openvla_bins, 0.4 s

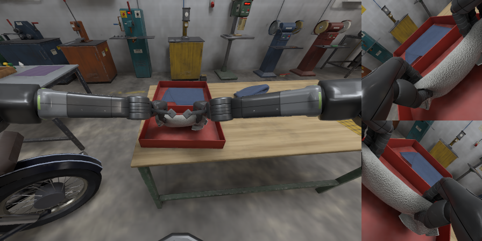R 76 -9 589, -6 56 83, -21 -82 53, 6, tips 13 32 125, 22 54 127, 3 53 128, -12 49 122, -28 49 109. L -80 -11 589, 7 56 82, -23 81 -53, 4, tips 22 -33 125, 22 -54 127, 2 -50 127, -13 -48 122, -28 -49 109. Base. Camera 1270, 0 -74 -67

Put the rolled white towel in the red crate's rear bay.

124 144 121 117 128 128 0 128 128 128 128 128 128 128 128 128 128 128 128 128 128 128 123 145 122 118 128 128 0 128 128 128 128 128 128 128 128 128 128 128 128 128 128 128 128 128 128
